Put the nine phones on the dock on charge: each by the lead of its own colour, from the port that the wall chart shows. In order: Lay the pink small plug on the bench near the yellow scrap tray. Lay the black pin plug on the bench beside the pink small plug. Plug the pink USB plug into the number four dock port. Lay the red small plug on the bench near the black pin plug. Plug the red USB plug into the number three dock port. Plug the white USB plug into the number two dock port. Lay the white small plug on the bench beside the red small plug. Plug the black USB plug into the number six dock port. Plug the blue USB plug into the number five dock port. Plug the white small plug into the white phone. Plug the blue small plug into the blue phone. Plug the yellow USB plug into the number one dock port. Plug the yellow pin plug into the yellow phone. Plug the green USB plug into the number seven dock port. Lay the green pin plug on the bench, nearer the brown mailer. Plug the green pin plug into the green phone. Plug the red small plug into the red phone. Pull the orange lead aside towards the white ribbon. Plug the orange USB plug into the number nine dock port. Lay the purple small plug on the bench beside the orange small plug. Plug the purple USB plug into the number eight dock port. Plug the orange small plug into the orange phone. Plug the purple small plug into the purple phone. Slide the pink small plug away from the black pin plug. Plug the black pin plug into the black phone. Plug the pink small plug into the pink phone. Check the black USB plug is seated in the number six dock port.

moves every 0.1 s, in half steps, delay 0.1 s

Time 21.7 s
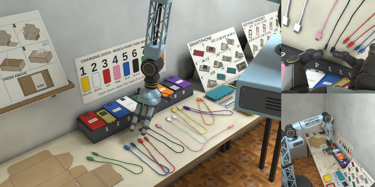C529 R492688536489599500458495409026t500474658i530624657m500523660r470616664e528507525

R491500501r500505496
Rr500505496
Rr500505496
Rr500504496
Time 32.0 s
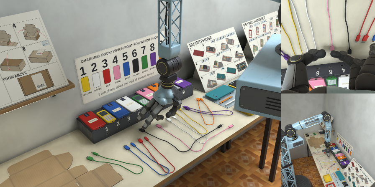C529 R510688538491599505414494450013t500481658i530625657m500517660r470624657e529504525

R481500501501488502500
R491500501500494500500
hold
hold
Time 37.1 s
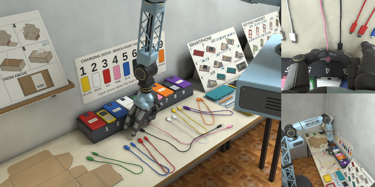C529 R490695542496600502423498436000t500489658i530606670m500508660r470607670e519516521

Rm500494496r500502499
Rt500504498i500501499m500493496r500501500
Rm500492495r500498501
Rt500505497i500497501m500491495r500497502
R498500501i500496502r500496502
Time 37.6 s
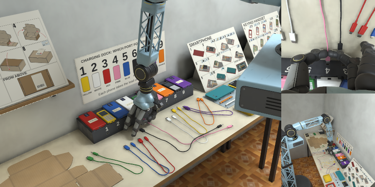C529 R490695542495600502423498436000t500488658i530605671m500508660r470606671e519516521

R494500509t500504498i500497502m500493496
R489500515501500502500t500505497m500492495
R489502515i500498501m500491495r500499501
R491504511i500497501m500490494r500498501
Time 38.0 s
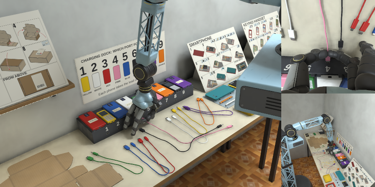C529 R488695545495600502423498436000t500488658i530602673m500508660r470602673e519516521

R493502510t500506497i500496502r500496502
R490500510i500496502
R490500510t500507496i500496502m500488493r500496502
R491498509m500487492
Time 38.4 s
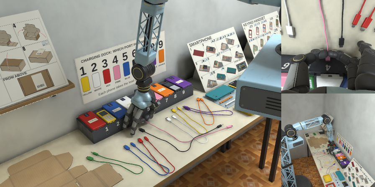C529 R487696546495600502423498436000t500488658i530598675m500508661r470599674e519518522

R493498507t500508495i500499500r500499500
Rt500509495i500502499m500486491r500501499
Ri500504499m500485490r500503498
Rt500510494i500504498r500504498
Ri500503499m500484490
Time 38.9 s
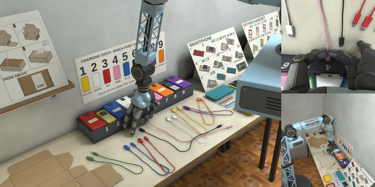C529 R487696547495600502423498436000t500489658i530599674m500508661r470599674e519518522

Rm500483489
R492498506t500511493m500482488
R486496508500496500500
R481496511500494500500t500512492i500498501m500481487r500499501
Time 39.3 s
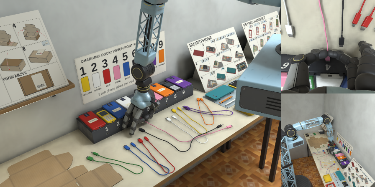C529 R486696547495600502423498436000t500489658i530601673m500508661r470600673e519518522

R481496511501496502500e491500491
Rt500513492i500497501m500480486r500497501e491498491
R486496508503498500500
Rt500514491i500497501m500478485r500497501
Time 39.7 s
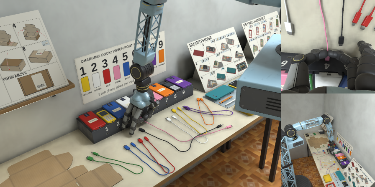C529 R485696547495600502425498434000t500488658i530599674m500508661r470599674e518518521

Ri500497501r500497502
hold
R489498508r500498501
R495498503t500509493i500507497m500485489r500506497
R500500500500500500500t500500497i500520489m500498495r500513493
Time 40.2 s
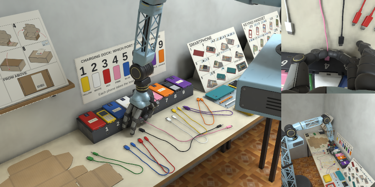C529 R485696547495600503425498434000t500488659i530596675m500507661r470597676e517518520

R502500496t500494500i500523486m500508499r500519488
R504498495t500493500i500521485m500510499r500515490
R507492490t500493500m500510501r500516488
R510484483t500496500m500504501r500510492
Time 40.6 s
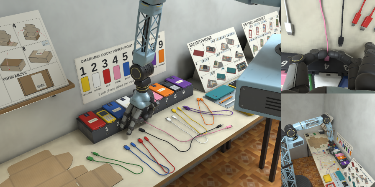C529 R486696546495600503425498434005t500485658i530618662m500513659r470613666e517518520

R515466462500504500500t500499500r500507494
R518452438501510502500
R510466407502518506500
R500490390503524508500
